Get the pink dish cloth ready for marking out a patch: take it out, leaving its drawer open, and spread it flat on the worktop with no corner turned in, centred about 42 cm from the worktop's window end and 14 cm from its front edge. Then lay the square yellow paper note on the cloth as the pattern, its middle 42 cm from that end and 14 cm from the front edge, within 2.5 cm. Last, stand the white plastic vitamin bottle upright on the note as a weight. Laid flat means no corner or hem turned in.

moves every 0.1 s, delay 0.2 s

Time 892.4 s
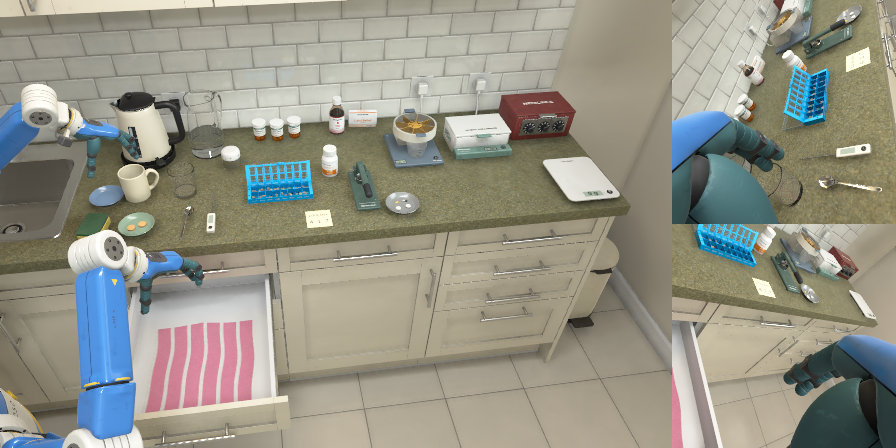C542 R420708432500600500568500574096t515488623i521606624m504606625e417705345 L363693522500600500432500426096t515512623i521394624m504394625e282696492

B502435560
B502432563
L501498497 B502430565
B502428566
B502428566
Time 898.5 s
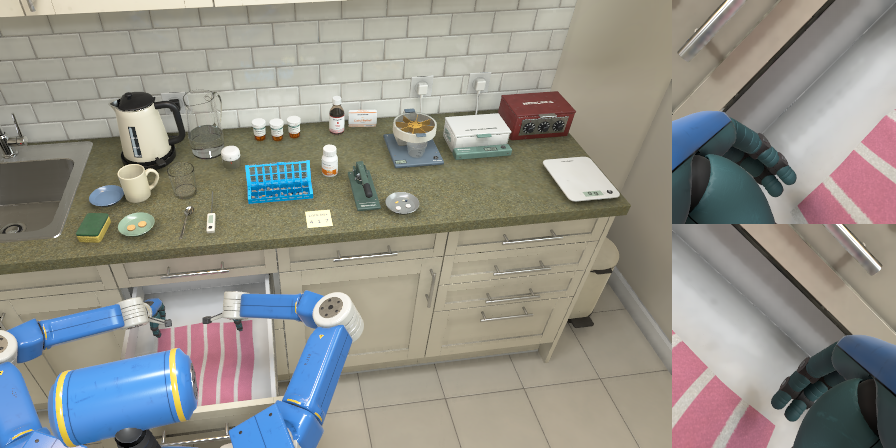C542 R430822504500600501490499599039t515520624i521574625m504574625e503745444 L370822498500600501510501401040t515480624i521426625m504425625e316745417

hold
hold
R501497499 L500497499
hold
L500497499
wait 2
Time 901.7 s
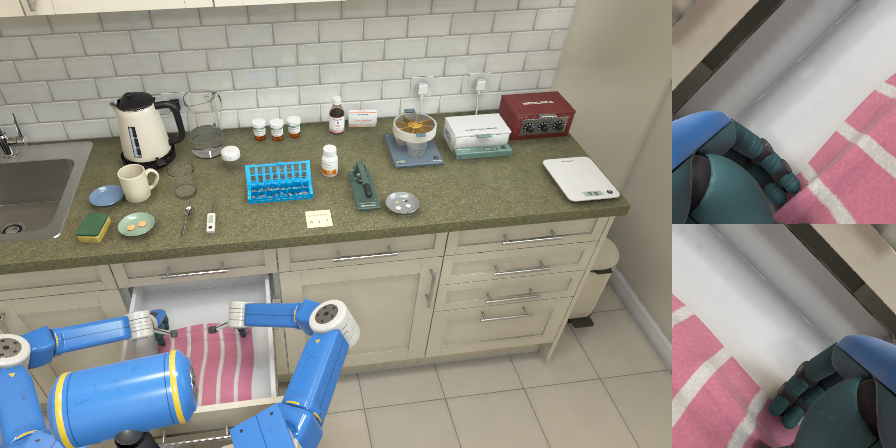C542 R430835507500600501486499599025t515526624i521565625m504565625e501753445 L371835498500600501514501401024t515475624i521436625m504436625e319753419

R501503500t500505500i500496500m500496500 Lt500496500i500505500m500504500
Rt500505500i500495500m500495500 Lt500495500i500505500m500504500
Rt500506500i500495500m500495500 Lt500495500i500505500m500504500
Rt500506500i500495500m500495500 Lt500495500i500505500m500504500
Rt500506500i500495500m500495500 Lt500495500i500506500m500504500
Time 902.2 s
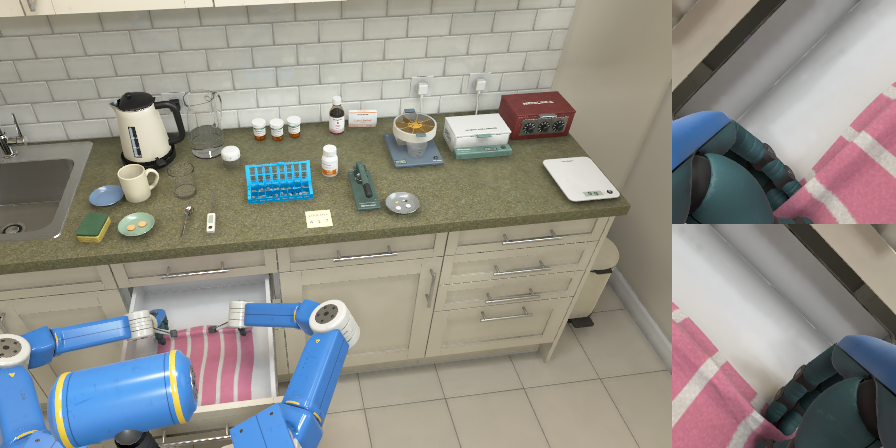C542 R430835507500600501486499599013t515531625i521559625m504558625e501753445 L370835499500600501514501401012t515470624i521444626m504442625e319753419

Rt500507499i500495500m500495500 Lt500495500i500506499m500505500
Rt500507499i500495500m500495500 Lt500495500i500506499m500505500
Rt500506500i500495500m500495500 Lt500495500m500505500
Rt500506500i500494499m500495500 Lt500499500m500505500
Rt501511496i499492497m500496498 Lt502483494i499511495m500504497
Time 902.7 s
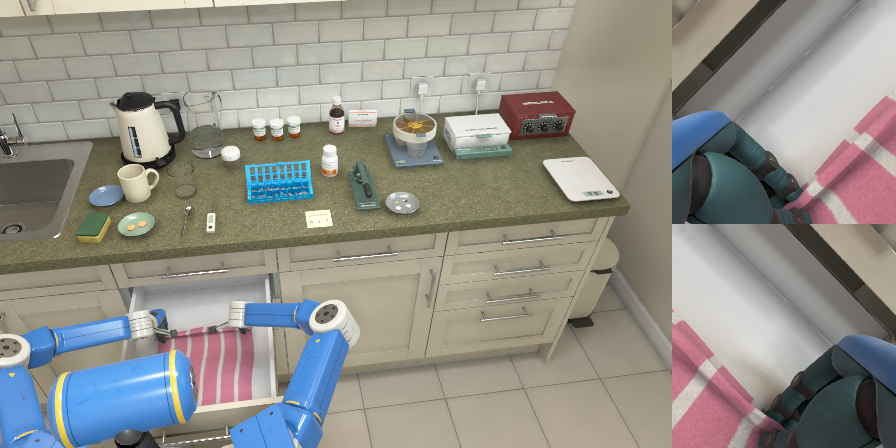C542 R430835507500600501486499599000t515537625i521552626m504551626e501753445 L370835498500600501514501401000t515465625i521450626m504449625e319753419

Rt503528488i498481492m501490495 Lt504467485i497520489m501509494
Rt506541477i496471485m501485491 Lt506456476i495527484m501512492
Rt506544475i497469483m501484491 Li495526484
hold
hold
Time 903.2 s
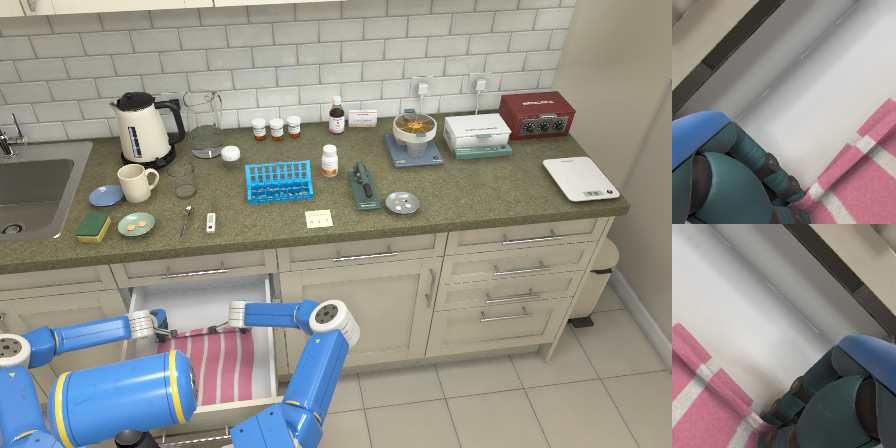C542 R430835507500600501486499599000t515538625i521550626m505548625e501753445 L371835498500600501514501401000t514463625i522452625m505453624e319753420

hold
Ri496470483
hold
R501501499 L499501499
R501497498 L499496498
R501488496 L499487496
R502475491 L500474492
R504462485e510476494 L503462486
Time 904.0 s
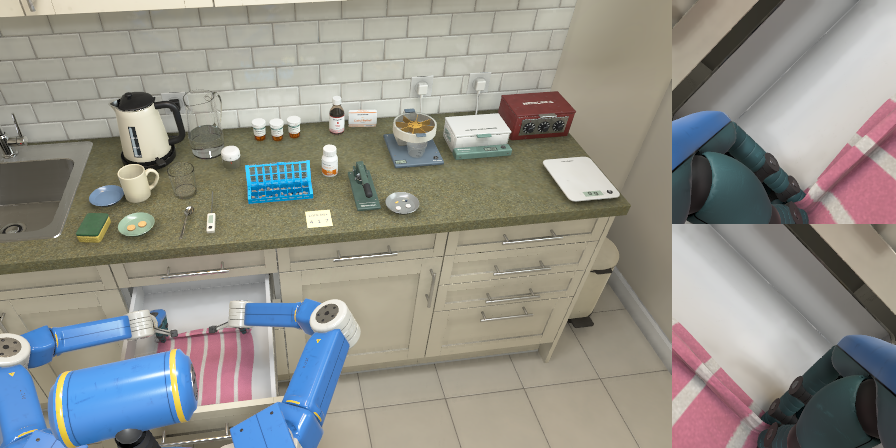C542 R430834506500600501486499599000t516539625i522551626m504546625e502752445 L371834498500600501514501401000t514462624i521453625m504453624e319752419

R506453479 L505454478
R508449474 L507449473
R509447470 L508447470e489469484
R509446469 L509446469e493469485
R509446469 L509445469e494469484
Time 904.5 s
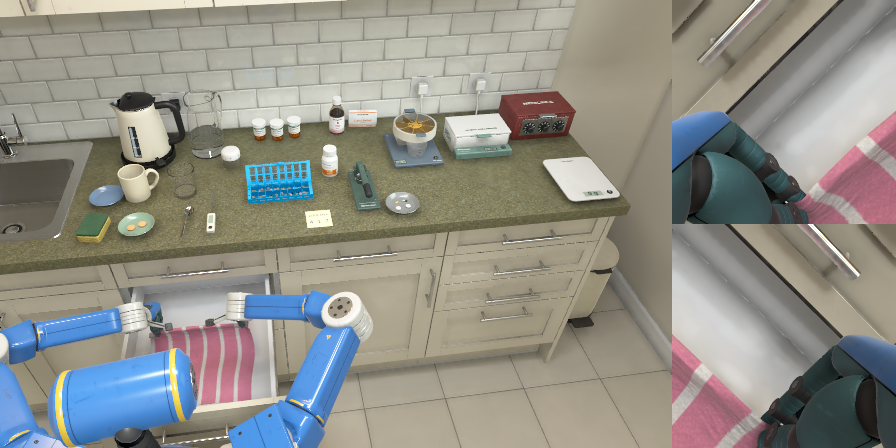C542 R433812496500600501486499599000t516539625i522551626m504546625e511738439 L373813488500600501514501401000t514462624i521453625m504453624e313739413

R509446469 L508446469e494472483
R509446468 L508446469e496472483
R510446469 L510446469
R514447471 L514447470
R520449474 L520449474
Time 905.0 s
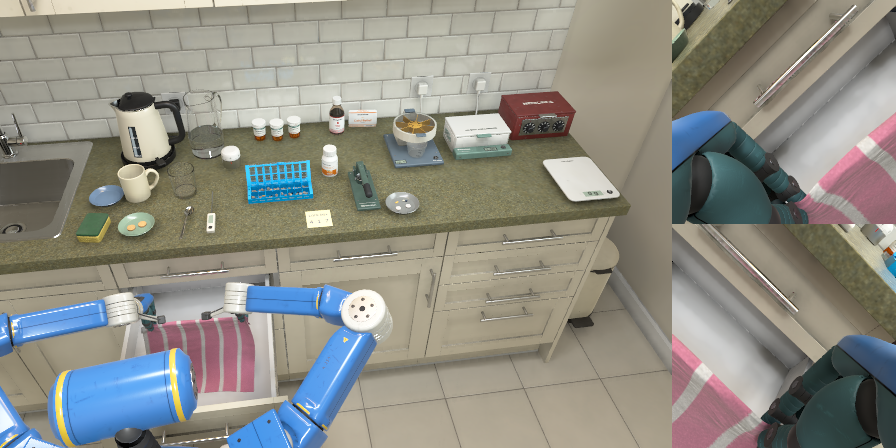C542 R438786481500600501486498599000t516539625i522551626m504546625e521724428 L378786473500600501514501401000t514462624i521453625m504453624e310724404

R528451478e523484466 L528452478
R535453482 L535453481
R539454483 L539454483e529473508
R539455484 L539455484e531473507
R538457485 L538457485e532475506
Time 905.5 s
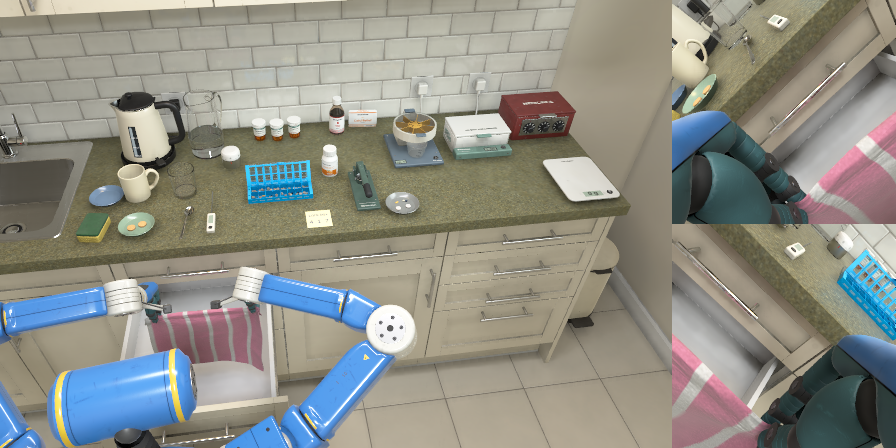C542 R452762471500600501486499599000t516539625i522551626m504546625e533718411 L393762462500600501514501401000t513462624i521453625m504453624e318712404

R532462487 L532463486
R523472490 L523473489
R514482493 L514483493
L505492497
hold
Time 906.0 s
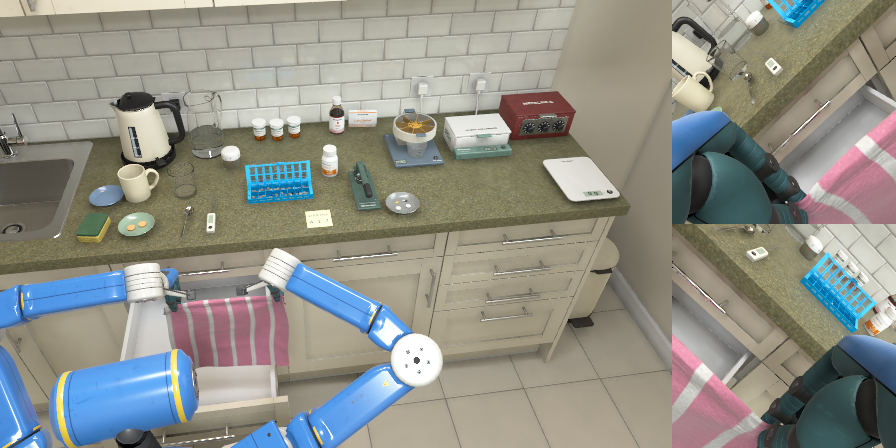C542 R467747465500600501486499599000t516539625i522551626m504546625e541718399 L407746457500600501514501401000t513462624i521453625m504453624e330703406

hold
hold
hold
hold
hold
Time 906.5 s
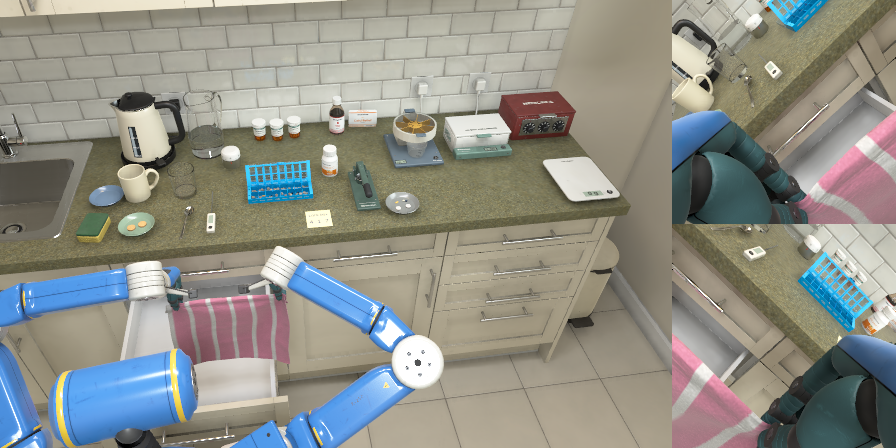C542 R467746465500600501486499599000t516539625i522551626m504546625e541718398 L408746457500600501514501401000t513462624i521453625m504453624e331703406

L498500499
hold
hold
hold
hold
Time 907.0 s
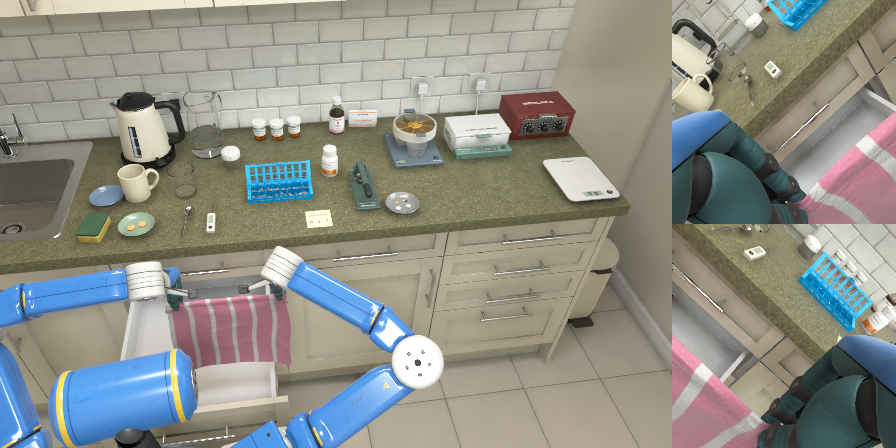C542 R467746465500600501486499599000t516539625i522551626m504546625e541718399 L407746457500600501514501401000t513462624i521453625m504453624e330703406

B501498500
B502493500
B503487500
B505481500
B507476500
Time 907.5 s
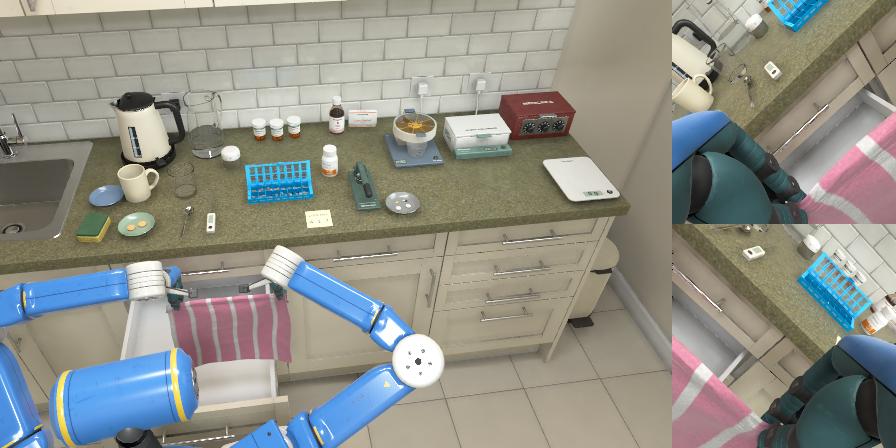C542 R469746466500600501486499599000t516539625i522551626m504546625e543718400 L409746458501600501514501401000t513462624i521453625m504453624e333703407

B508471500
R502500500 B509466500
B511461501
B512457501
B514453500
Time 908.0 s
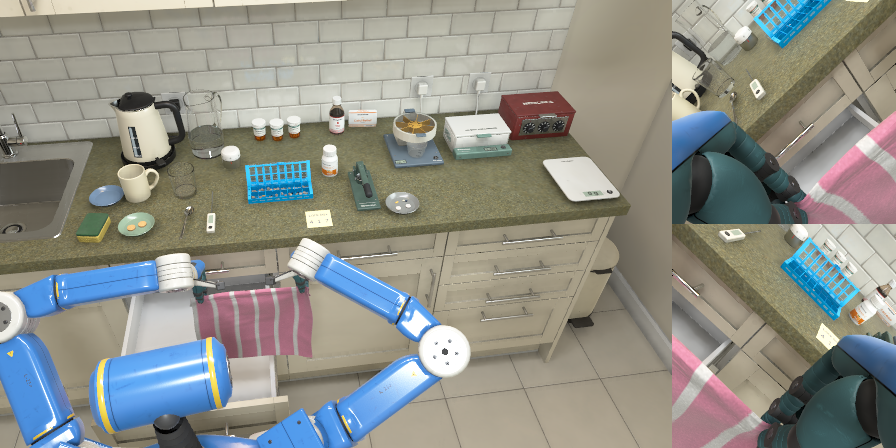C542 R485746473500600501486499599000t516539625i522551626m504546625e559718406 L425746464500600501514501401000t513462624i521453625m504453624e349703413

B515449500
B516445500
B516441500
B517438501
B518435501
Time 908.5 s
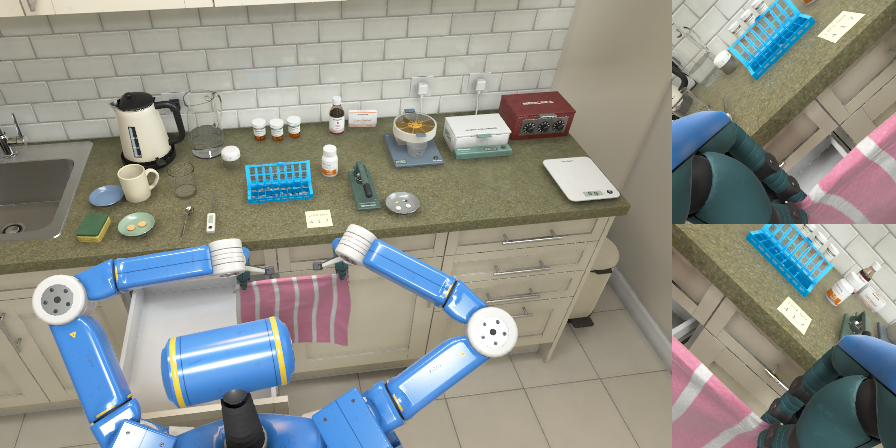C542 R511746485500600501486499599000t516539625i522551626m504546625e586718418 L452746476500600501514501401000t513462624i521453625m504453624e375703425

B519433500
B519431500
B519431500
B520429501
B520428501
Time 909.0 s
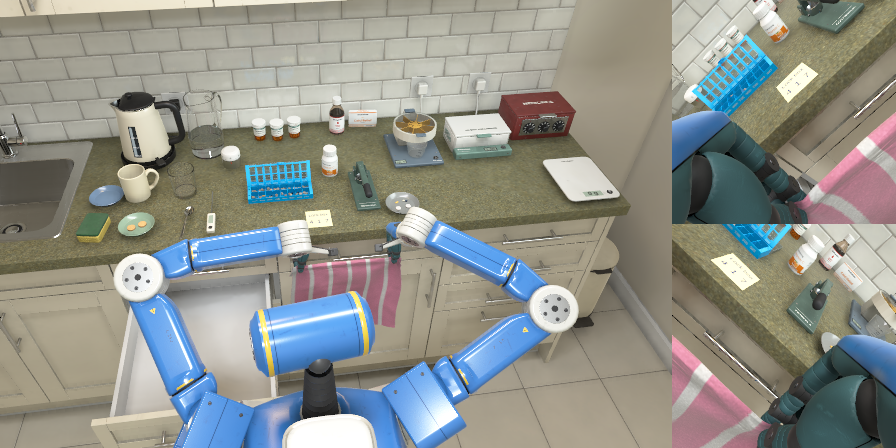C542 R546746500500600501486499599000t516539625i522551626m504546625e620718433 L487746491500600501514501401000t513462624i522452625m504453624e410703440

B520428500
B520428500
B520430500
B520431501
B520431501
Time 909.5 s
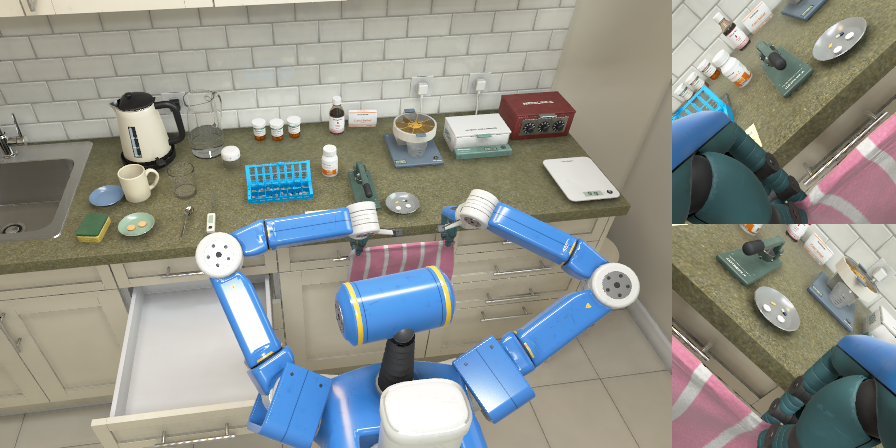C542 R583746516500600501486499599000t516539625i522551626m504546625e657718449 L524746507500600501514501401000t513462624i521452625m504453624e447703455

B519433500
B518434500
B517438500
B516442500
B515445501
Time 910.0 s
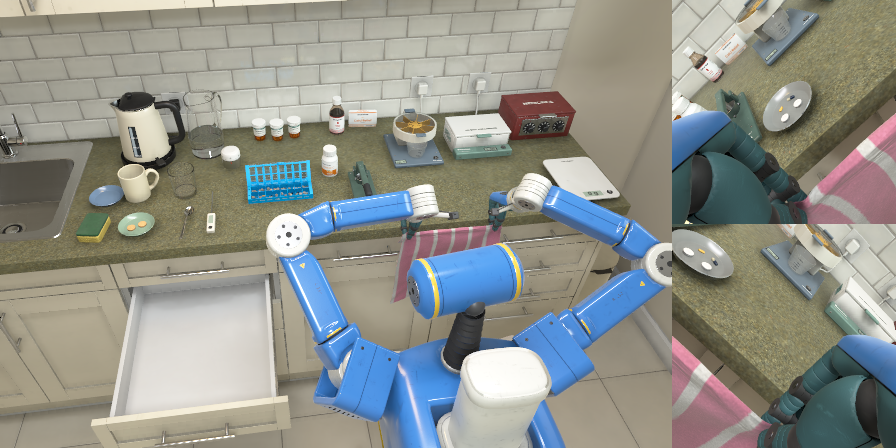C542 R617746531500600501485499599000t516539625i522551626m504546625e691718465 L558746522500600501515501401000t513462624i521453625m504452624e481703470

B515449501
B514452500
B512457500
B511461500
B509466500
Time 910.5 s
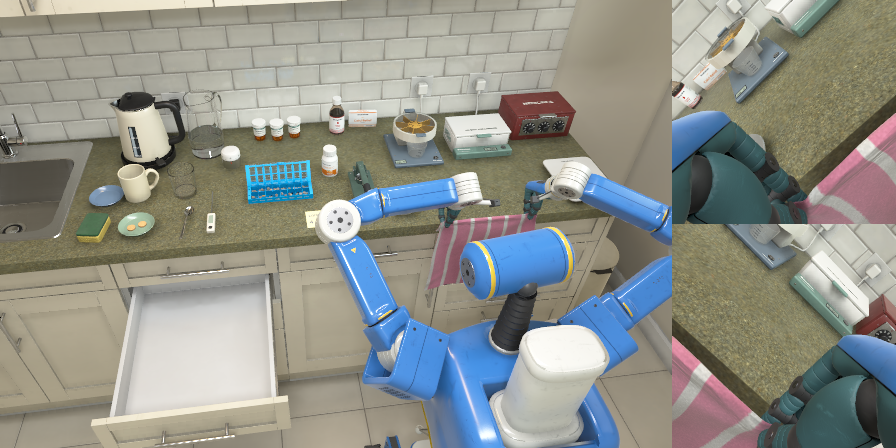C542 R642746542500600501485499599000t516539625i522551626m504546625e716718476 L583746533500600501515501401000t513462624i521453625m504452624e506703481

B508471500
B507476500
B505482500
B503487500
B502492500
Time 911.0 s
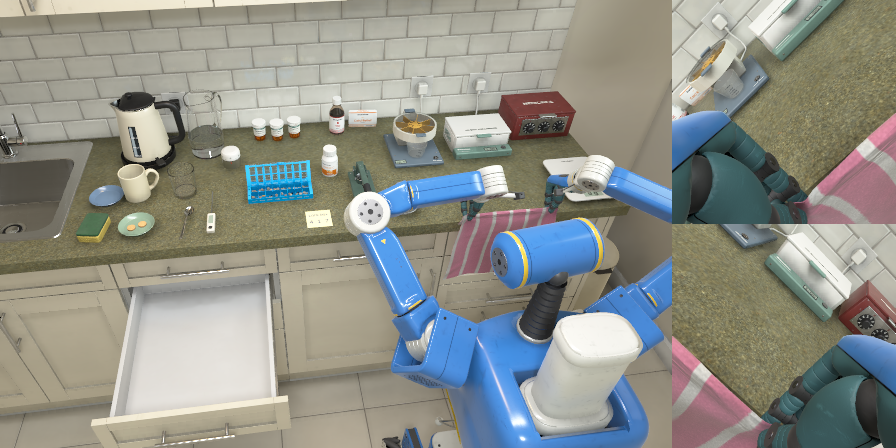C542 R657746548500600501485499599000t516539625i522551626m504546625e730718482 L597746539500600501515501401000t513462624i521453625m504452624e520703487

hold
hold
hold
hold
hold
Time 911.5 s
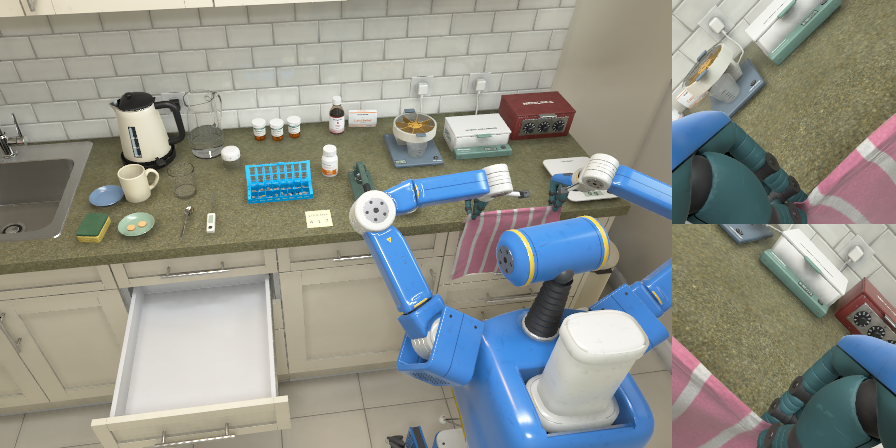C542 R658746549500600501485499599000t516539625i522551626m504546625e732718483 L598746540500600501515501401000t513462624i521453625m504452624e522703488

hold
hold
hold
hold
hold
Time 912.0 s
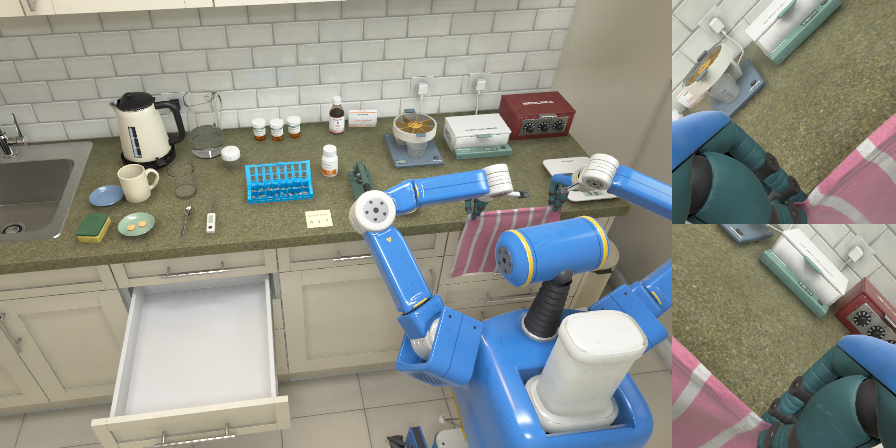C542 R658746549500600501485499599000t516539625i522551626m504546625e732718483 L599746540500600501515501401000t513462624i521453625m504452624e522703488

hold
hold
hold
hold
hold
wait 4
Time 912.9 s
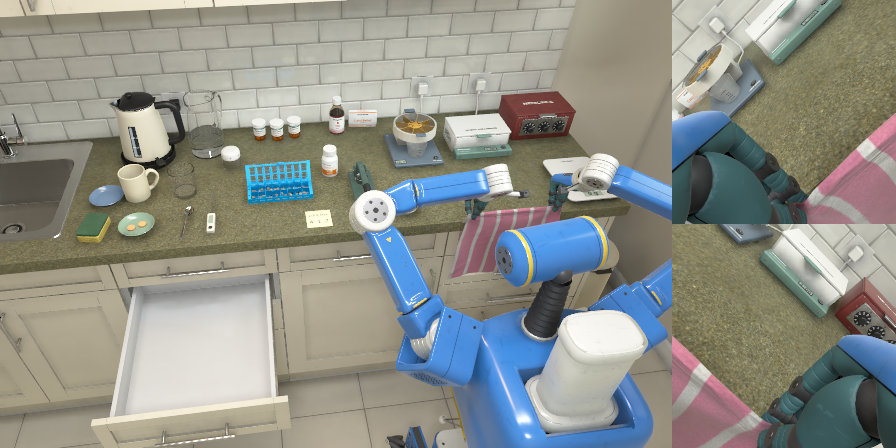C542 R658746549500600501485499599000t516539625i522551626m504546625e732718483 L599746540500600501515501401000t513462624i521453625m504452624e522703488

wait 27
R499498500 L499499500
R496499508502500500500 L496499508502500500500
R493500518505500500500 L492500518505500501500
R490502533508500501500 L488501532508500501500
R489502545509500501500 L487502544509500501500
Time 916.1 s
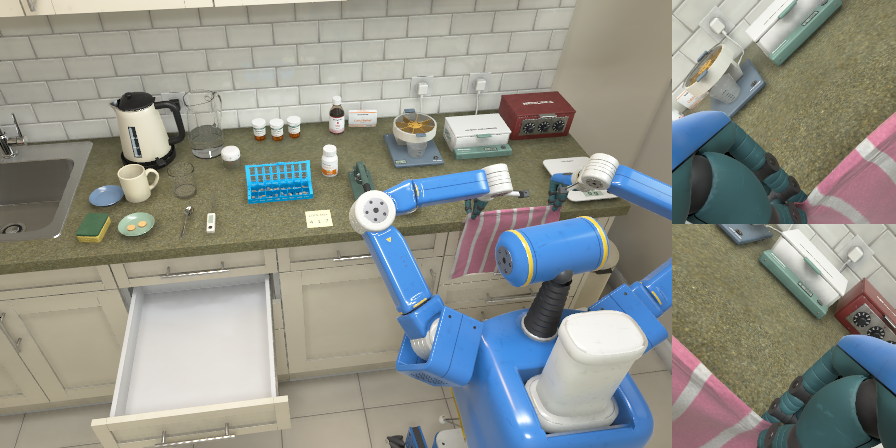C542 R658746551500600503485497599000t516539625i522551626m504546625e731718485 L598746542500600502515502401000t513462624i521453625m504452624e522704489

R490503552509500501500 L488503551509500501500e502510510
R491503554509500501500 L490504553509500501500
R493503553509500501500e484502525 L492503553509500501500
R493502553509500501500e483502524 L492502553509500501500
R493502553509500501500e482504525 L492502552509500501500
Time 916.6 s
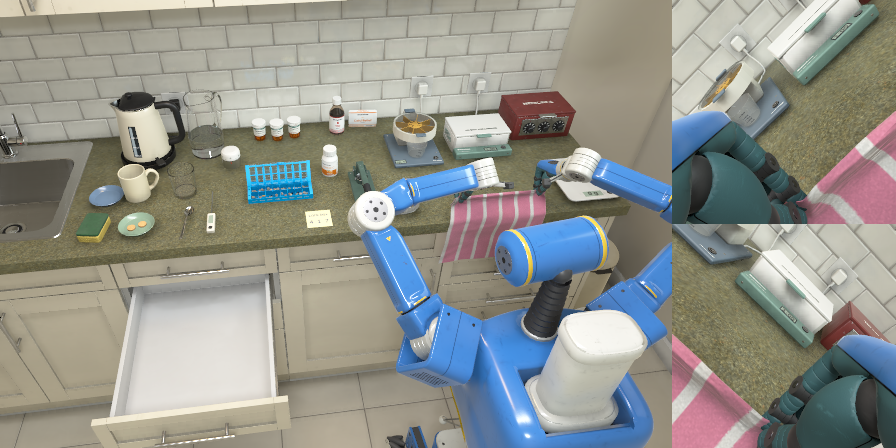C542 R652748575498599516485484598000t516539625i522551626m504546625e724719496 L592748565498599516515516402000t513462624i521453625m504452624e523709494

R493503553509500501500e481506526 L491503553509500501500
R493503553509500501500e480508526 L492503554509500501500
R494504552509500501500e479509525 L492504552509500501500
R495505547508500501500 L493504546508500501500
R495507539507500501500 L494506538507500501500
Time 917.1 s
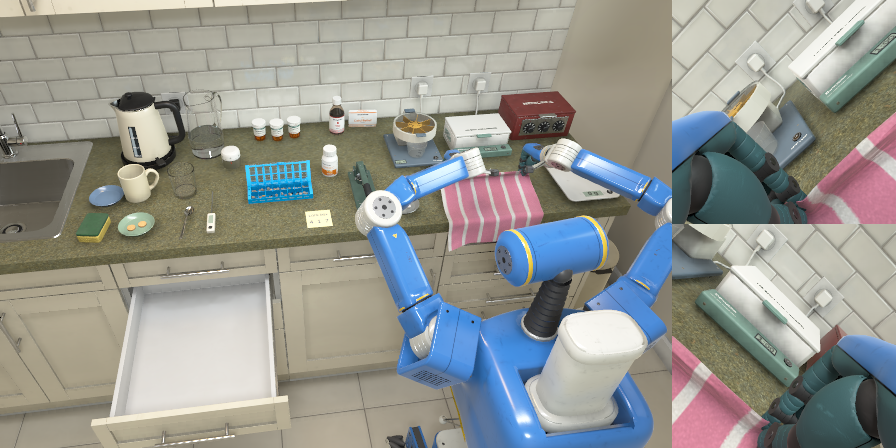C542 R648750601495595529486470594000t516539625i522551626m504546625e714721509 L588750592495595529515530406000t513462624i521453624m504452624e530716502

R497510524505500500500 L495510524
R499513510503500500500 L497514510503500500500
R500515498 L499515498
R501515492 L500515492e495503500
R502513491497500499500 L500513490497500499500
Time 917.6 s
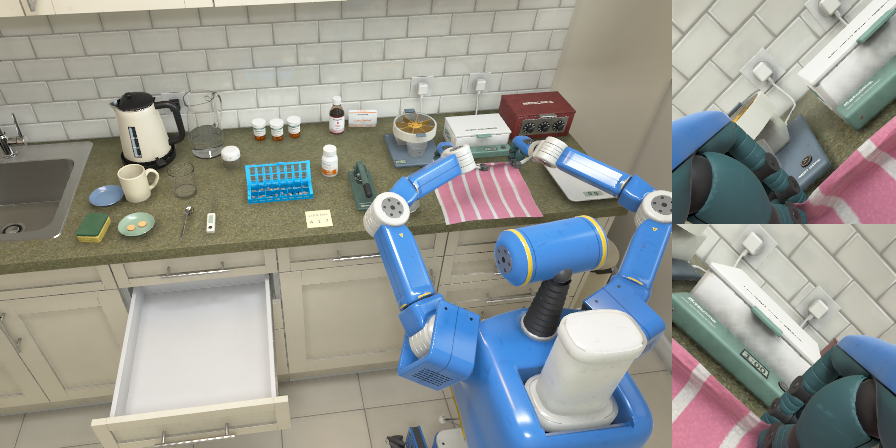C542 R646755615494593536486463592000t516539625i522551626m504546625e710726514 L586756606494593536514537408000t513462624i521453624m504452624e532721506

R502511492492500499500 L500511492492500499500
R501508496485501498500 L499508496485500498500
R501506501479501497500 L498505501479500497500
R500505503478500497500 L498504503478500497500
R500505504481500497500t505542476i496471483m501488492 L499505504481501498500t508460478i496526485
